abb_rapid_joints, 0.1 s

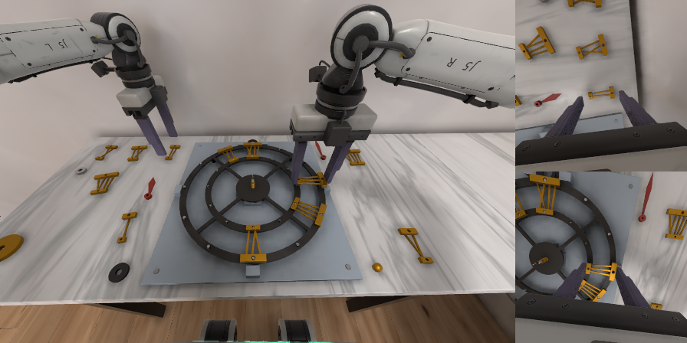R joints 104 35 -87 105 -76 98 70, 421 -126 61, 0 0 -100, 3 -100 0, 67. L joints 110 34 -109 64 -72 90 -63, 579 275 46, 0 -1 -100, 100 -2 0, 82. Torso joints 207. Base. Head 0 46. Camera 151 0 358, 70 0 -72, 0 -100 0
T_ROB_R: MoveAbsJ [103.5,34.8,-86.6,105.1,-76.2,97.6,69.9], vmax, fine, tool0;
T_ROB_R: g_MoveTo 67.2;
T_ROB_L: MoveAbsJ [109.6,33.8,-108.8,64.0,-71.9,90.4,-63.4], vmax, fine, tool0;
T_ROB_L: g_MoveTo 82.2;
Set_torso [207.4];
Set_base [0.0,0.0,0.0];
Set_head [-0.1,45.9];

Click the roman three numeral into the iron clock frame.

T_ROB_R: MoveAbsJ [103.0,34.8,-86.9,105.2,-76.6,97.2,70.2], vmax, fine, tool0;
T_ROB_R: g_MoveTo 57.2;
T_ROB_L: MoveAbsJ [109.2,33.9,-109.0,64.4,-72.3,89.8,-63.2], vmax, fine, tool0;
Set_base [-0.1,0.0,0.0];
Set_head [-0.1,45.8];
